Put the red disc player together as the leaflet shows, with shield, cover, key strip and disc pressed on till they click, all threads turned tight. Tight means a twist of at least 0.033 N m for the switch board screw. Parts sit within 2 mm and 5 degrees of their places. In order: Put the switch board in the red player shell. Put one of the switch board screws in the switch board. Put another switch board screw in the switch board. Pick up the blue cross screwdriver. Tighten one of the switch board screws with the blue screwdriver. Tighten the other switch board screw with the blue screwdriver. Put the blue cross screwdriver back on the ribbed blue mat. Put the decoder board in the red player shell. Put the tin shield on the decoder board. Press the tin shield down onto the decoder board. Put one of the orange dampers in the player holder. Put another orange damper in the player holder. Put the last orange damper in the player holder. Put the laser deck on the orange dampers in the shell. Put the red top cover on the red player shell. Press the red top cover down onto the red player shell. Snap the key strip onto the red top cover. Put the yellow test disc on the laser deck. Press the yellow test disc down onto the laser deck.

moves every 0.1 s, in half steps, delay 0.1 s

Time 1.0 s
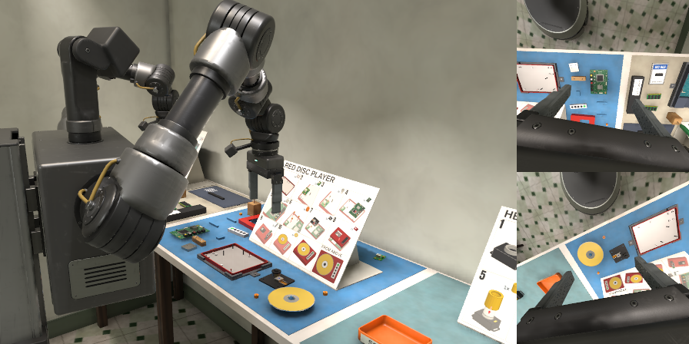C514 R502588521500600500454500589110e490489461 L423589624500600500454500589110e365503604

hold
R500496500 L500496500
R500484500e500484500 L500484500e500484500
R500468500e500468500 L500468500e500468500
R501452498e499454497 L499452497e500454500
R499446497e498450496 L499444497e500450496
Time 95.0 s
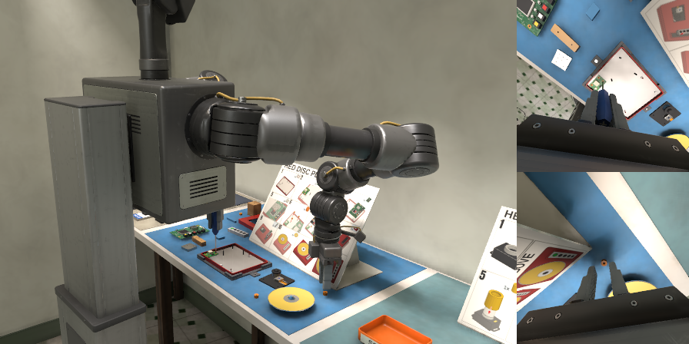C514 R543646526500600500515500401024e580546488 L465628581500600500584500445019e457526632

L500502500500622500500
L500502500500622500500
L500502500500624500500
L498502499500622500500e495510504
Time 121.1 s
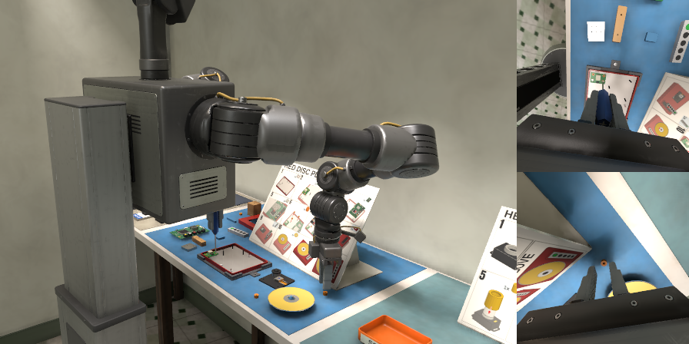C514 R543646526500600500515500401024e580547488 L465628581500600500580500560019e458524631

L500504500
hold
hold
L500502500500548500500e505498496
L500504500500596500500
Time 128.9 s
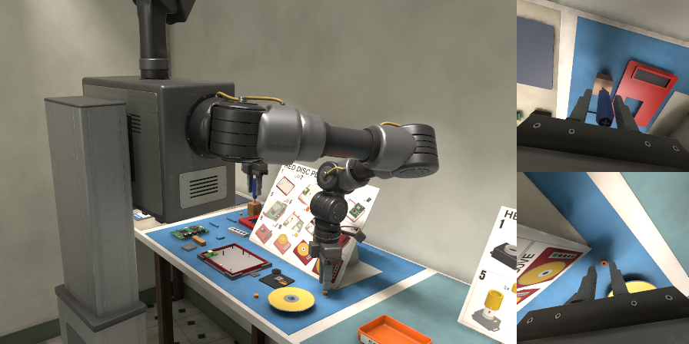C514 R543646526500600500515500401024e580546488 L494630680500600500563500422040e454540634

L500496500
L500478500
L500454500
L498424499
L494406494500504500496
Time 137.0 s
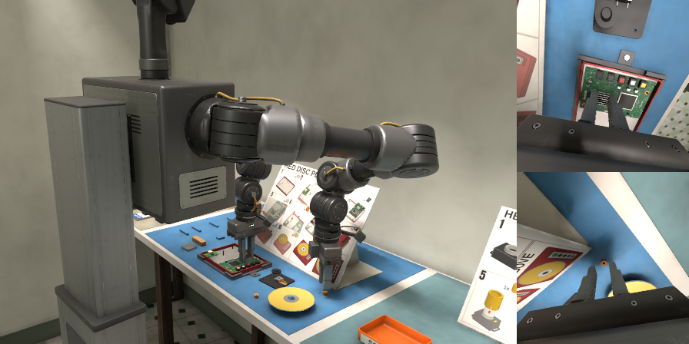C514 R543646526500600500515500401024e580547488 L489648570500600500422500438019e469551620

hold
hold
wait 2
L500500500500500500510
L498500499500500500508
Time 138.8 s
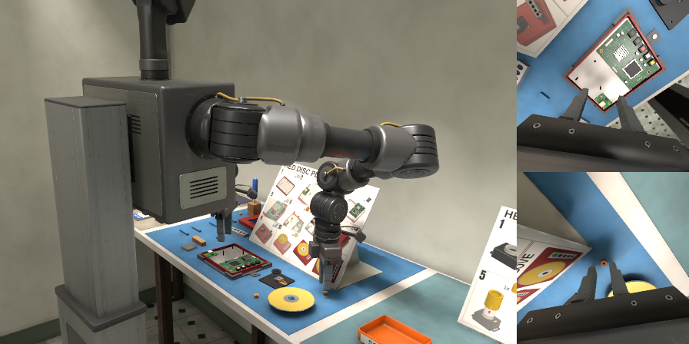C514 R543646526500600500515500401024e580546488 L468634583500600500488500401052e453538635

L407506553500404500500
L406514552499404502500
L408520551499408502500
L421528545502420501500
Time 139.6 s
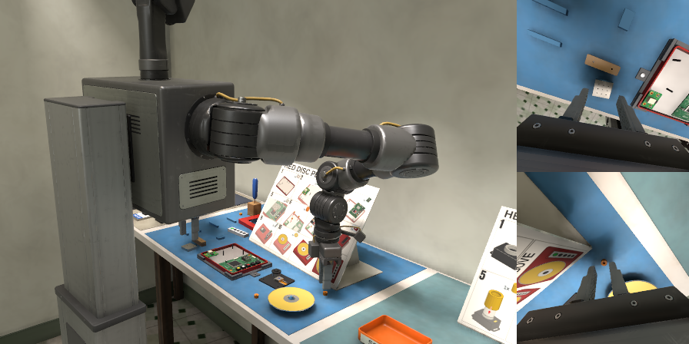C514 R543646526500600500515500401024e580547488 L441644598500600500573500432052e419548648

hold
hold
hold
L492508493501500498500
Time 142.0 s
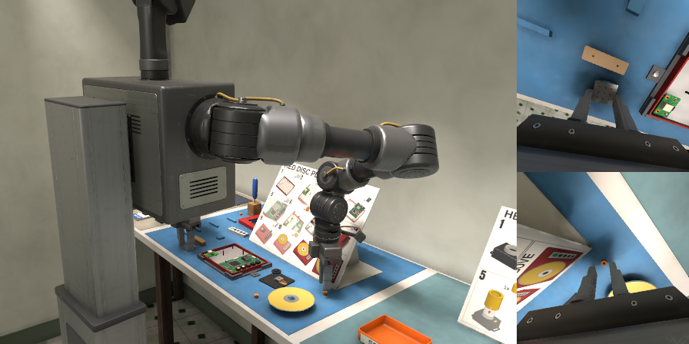C514 R543646526500600500515500401024e580547488 L440651596502600503573500431037e418555647

L521440484500480500500
L540438467499462502500
L563446451499440502500
L579458439499426502500
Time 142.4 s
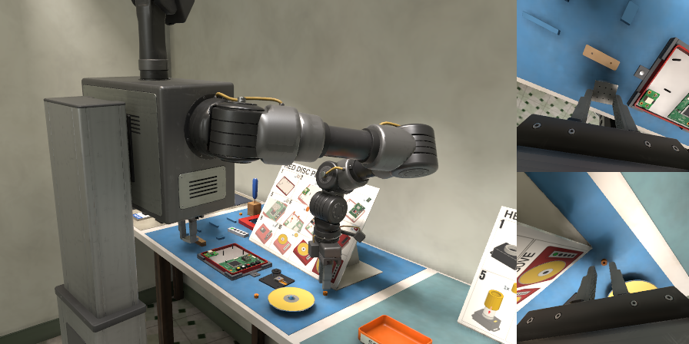C514 R543646526500600500515500401024e580547488 L444640592502600502583500445037e434546644

L587470433497416501500
L587478430497414501500e622466432
L587488430497412501500e604476431
L587496430498412499500e593484431
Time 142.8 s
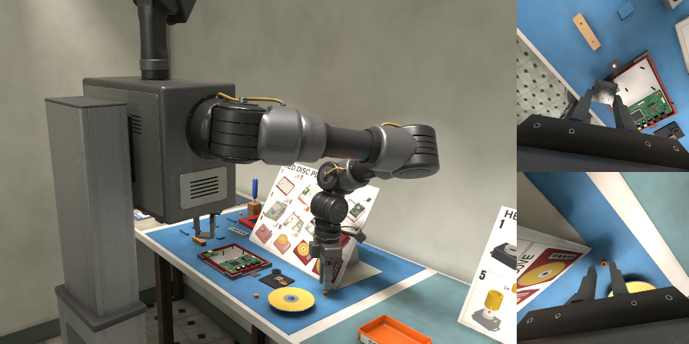C514 R543646526500600500515500401024e580547488 L461635579500600502600500497037e459539631

L588504431497412498500
L585512433497416498500
L564530449498436499500
L540546467499460497500
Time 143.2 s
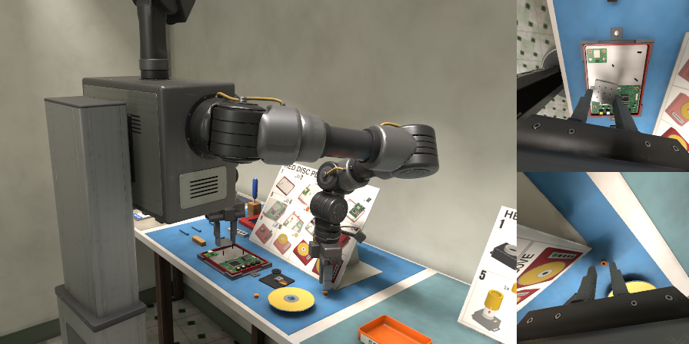C514 R543646526500600500515500401024e580547488 L477636566499600500585500552037e472541618

L514550487499482497500
L504544498
L499526502
L500512500
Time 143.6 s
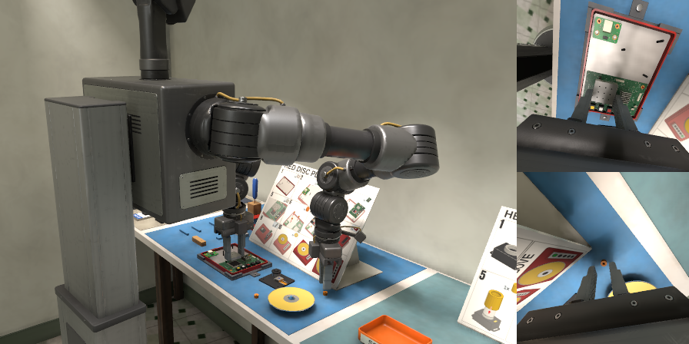C514 R543646526500600500515500401024e580547488 L481645563500600500578500562037e472549617

hold
hold
hold
hold
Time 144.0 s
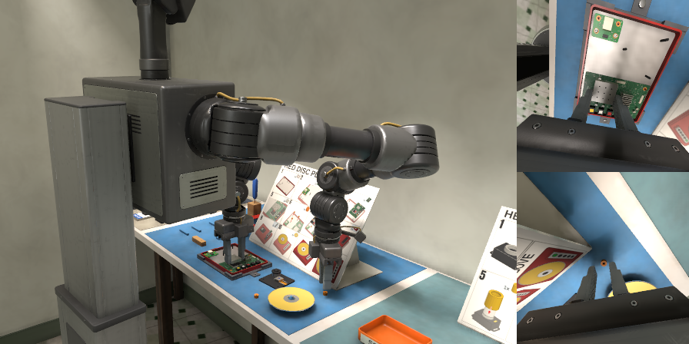C514 R543646526500600500515500401024e580547488 L481646563501600500578500562037e472550617

hold
L500504500501498503500
L500506500
L500508500500498500500
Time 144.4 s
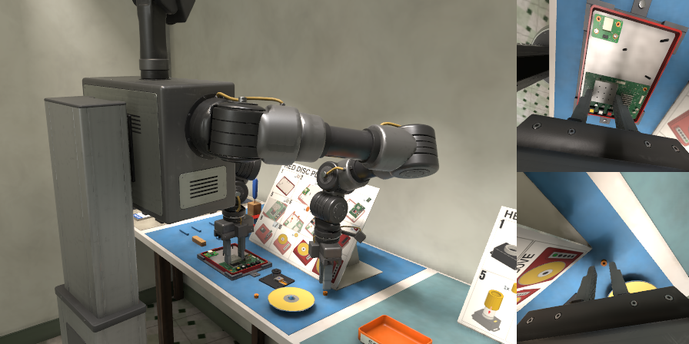C514 R543646526500600500515500401024e580547488 L481646563500600500578500563037e472550616

L500508500
L500500500500500500500
hold
hold
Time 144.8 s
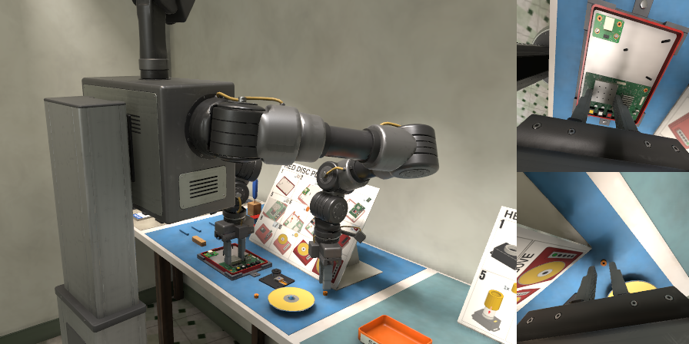C514 R543646526500600500515500401024e580547488 L481646563499600500578500563037e472550616

hold
hold
hold
hold
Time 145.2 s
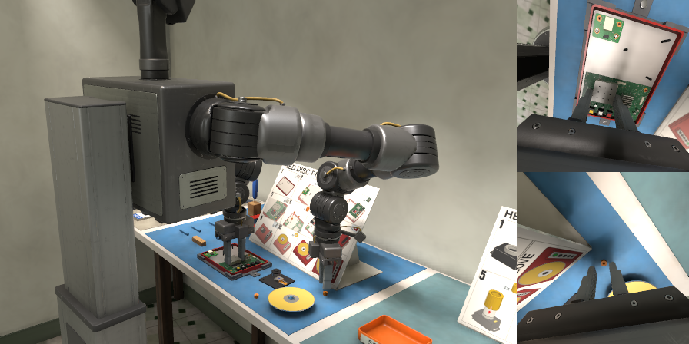C514 R543646526500600500515500401024e580547488 L481647563499600500578500563037e472550616

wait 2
L500502500
L499506502
L499510502
L499512502499500497500
L500500500498500499500
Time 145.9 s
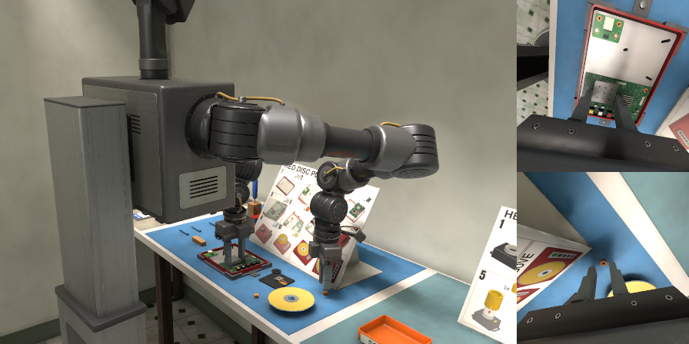C514 R543646526500600500515500401024e580547488 L481647563499600501578500563037e472550616

hold
hold
hold
hold
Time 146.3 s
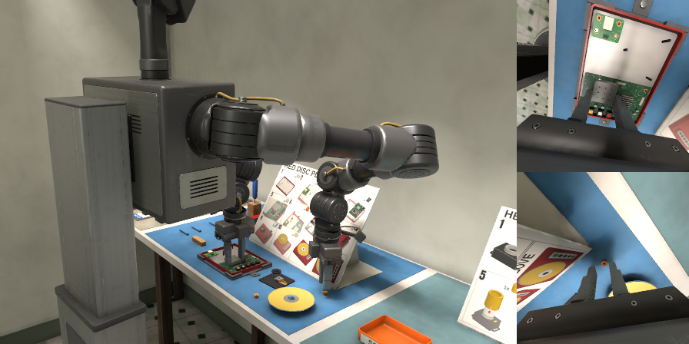C514 R543646526500600500515500401024e580547488 L481647563499600500578501563037e472550617

hold
hold
L499502502501500498500
hold
L500504500
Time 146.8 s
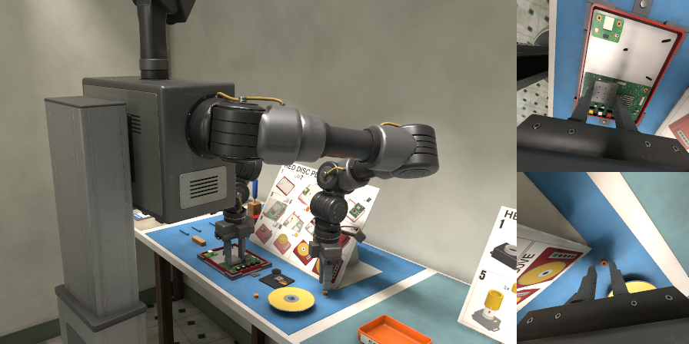C514 R543646526500600500515500401024e580547488 L481647563500600500578500563037e472551616

L500504500
hold
L500504500
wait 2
L501504498
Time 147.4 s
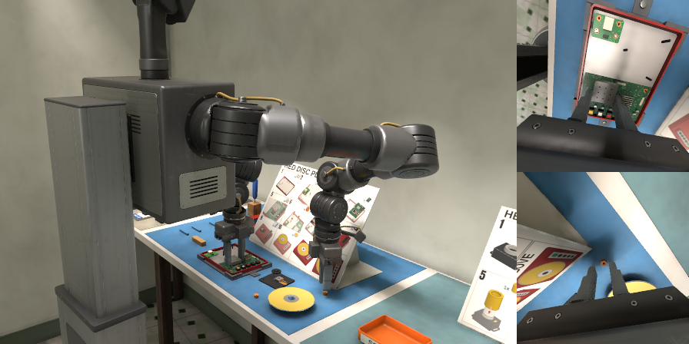C514 R543646526500600500515500401024e580547488 L481647563500600501578500563037e472551616

L498504499
L497504501
L499504502
hold
L501504503
hold
L502504501
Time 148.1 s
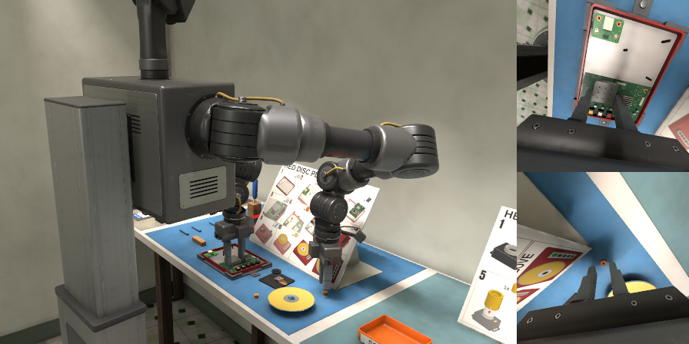C514 R543646526500600500515500401024e580547488 L481647563500600500578500563037e472551616

hold
L504504500
L504504498
L500504496
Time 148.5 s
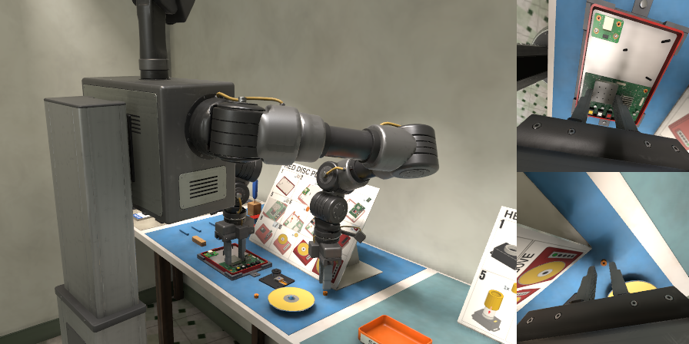C514 R543646526500600500515500401024e580547488 L481647563499600501578500563037e472551616

hold
L497502498
L495504497
L495504497
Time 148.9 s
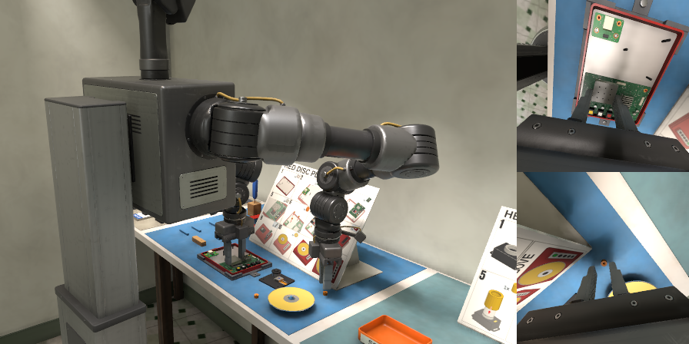C514 R543646526500600500515500401024e580547488 L481647563500600501578500563037e472551616

L494504499
L494504503
L495504504
L497504505
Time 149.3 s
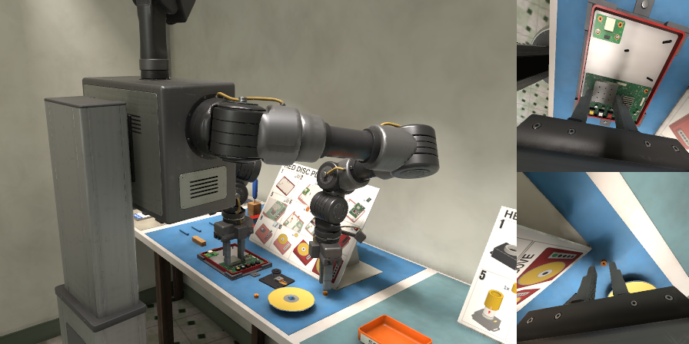C514 R543646526500600500515500401024e580547488 L480647563500600500578500563037e472551616

L499502506
L500504507
L503504506
L506504506
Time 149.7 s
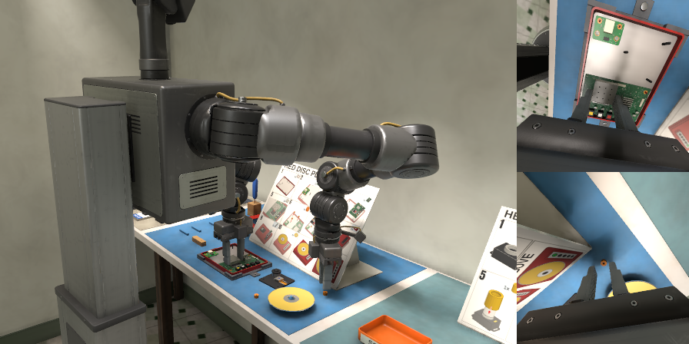C514 R543646526500600500515500401024e580547488 L480647563499600500578500563037e471551617

L507504504
L501500498
L499502497
hold
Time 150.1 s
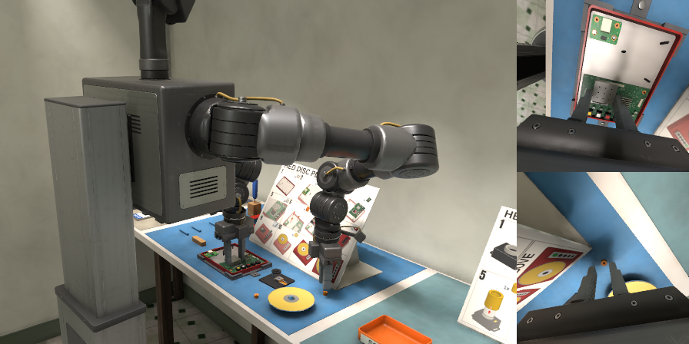C514 R543646526500600500515500401024e580547488 L481647564500600500578500563037e471551617

L498504499
hold
L498506499
hold
L498504499499498502500
hold
L500504500
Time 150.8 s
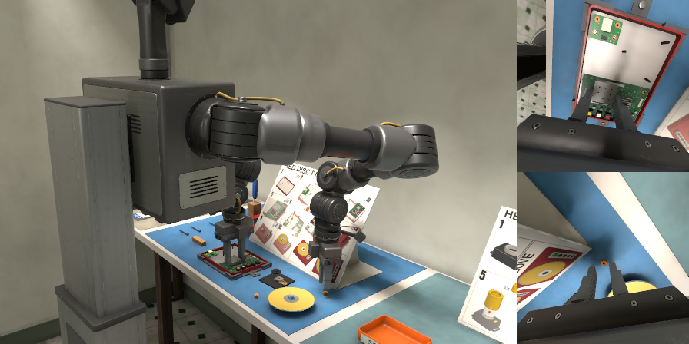C514 R543646526500600500515500401024e580547488 L481647564500600500577500563037e471551617

L504504498
hold
L503504495
L506502494
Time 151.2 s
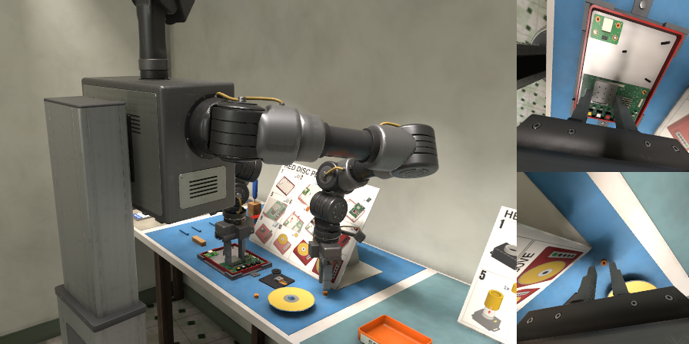C514 R543646526500600500515500401024e580547488 L481647564500600500577500564037e471551617

L507502492
L506504490
hold
L503502490498502499500
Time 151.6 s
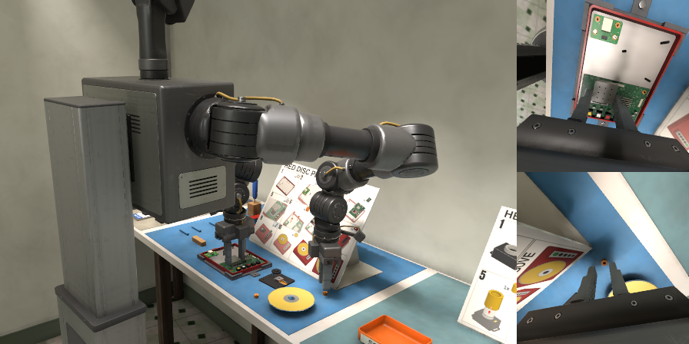C514 R542646526500600500515500401024e580547488 L481647564500600501577499563037e472551616

L501502494497504501500
L500502496497506501500
L498502499
L496502502
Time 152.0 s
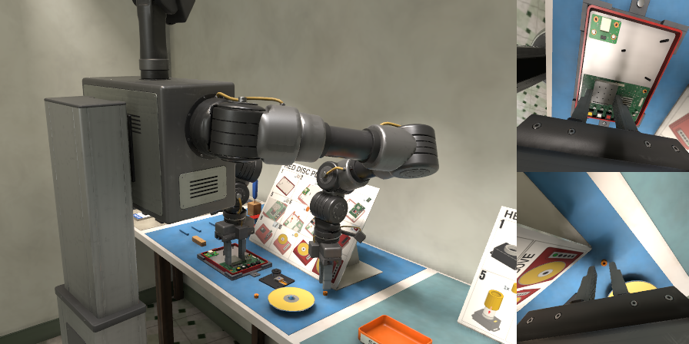C514 R543646526500600500515500401024e580547488 L481647563500600501579500561037e471551617

hold
L495504504500502500500
L498504503
hold
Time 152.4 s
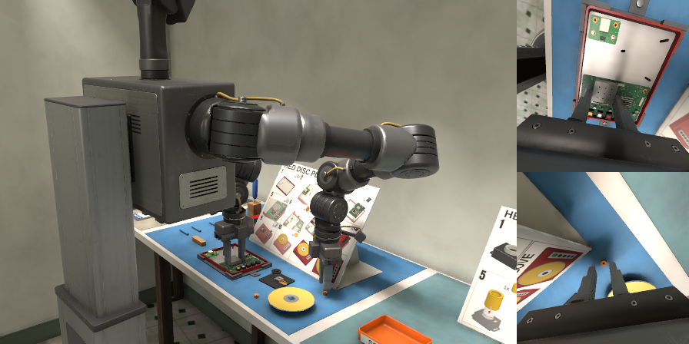C514 R543646526500600500515500401024e580547488 L481647564501600500580500560037e471551618

L499502502
L498504499
hold
L498504496
L496504495
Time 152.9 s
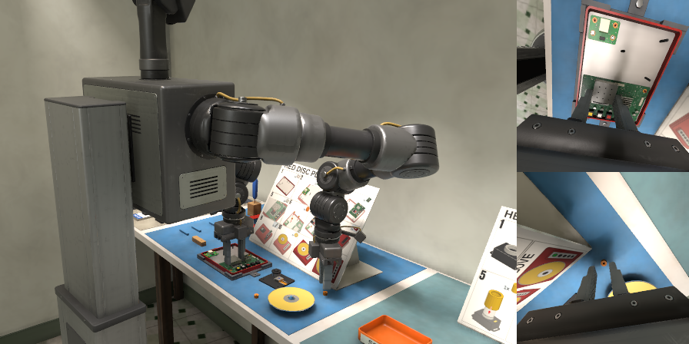C514 R543646526500600500515500401024e580547488 L481647564501600500580499560037e471551617

L494502494
hold
L495504497
L496504500
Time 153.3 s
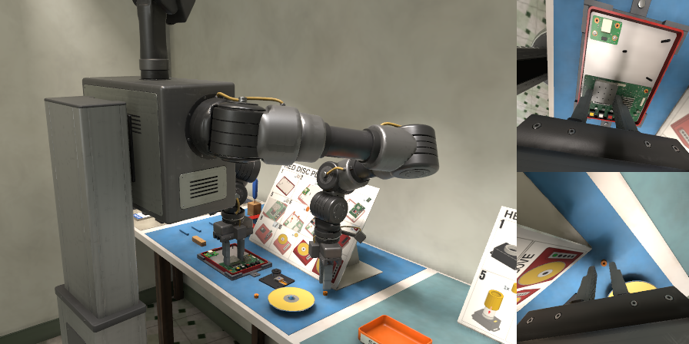C514 R543646526500600500515500401024e580547488 L480647563500600500580499560037e471551617

L495504501
hold
L495502504
L494504506
